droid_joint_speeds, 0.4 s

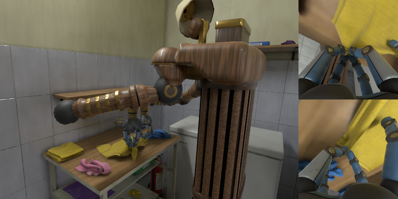R joints 53 68 -102 126 65 -94 75, 512 -155 58, 0 0 -100, 100 -1 0, 0, tips 0 -13 181, 116 0 177, 1 5 180, -116 0 177. L joints 42 77 -103 138 -109 91 84, 418 87 106, 0 0 -100, 97 -22 0, 3, tips 0 12 178, 14 0 179, -3 -11 180, -14 -1 178. Torso joints 328. Base. Camera -290 898 592, 57 -80 -17, -81 -59 3

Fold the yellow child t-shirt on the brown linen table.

[0.00, 0.00, 0.00, 0.00, 0.00, 0.00, 0.00, 1.00, 0.000, 0.000, 0.000, 0.000, 0.000, 0.000, 0.000, 0.000, 0.000, 0.000, 0.000, 0.000, 0.00, 0.01, 0.02, 0.01, 0.02, 0.01, 0.00, 1.00, 0.000, 0.000, 0.000, 0.000, 0.000, 0.000, 0.000, 0.000, 0.000, 0.000, 0.000, 0.000, 0.000, 0.000, 0.000, 0.000]
